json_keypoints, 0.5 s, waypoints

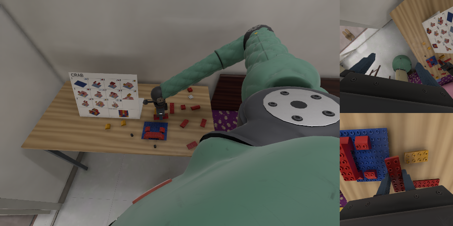R 560 -332 777, 0 0 -100, 85 -53 0, 31. L 733 323 1315, 0 0 -100, 0 -100 0, 110. Head -39 54. Camera 119 -46 1550, 45 -37 -82, -63 -78 1
{"right": {"points": [559.6, -331.8, 896.6, 538.5, -318.9, 776.4, 581.4, -345.8, 776.7]}, "left": {"points": [733.4, 322.6, 1435.0, 733.1, 257.8, 1314.9, 733.1, 387.8, 1315.1]}, "head": [-0.683, 0.949]}

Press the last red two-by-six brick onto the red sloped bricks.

{"right": {"points": [522.3, -253.0, 896.8, 514.4, -246.6, 776.8, 529.6, -260.6, 776.9]}, "left": {"points": [733.7, 323.4, 1434.6, 733.4, 258.6, 1314.5, 733.4, 388.6, 1314.7]}, "head": [-0.681, 0.949]}
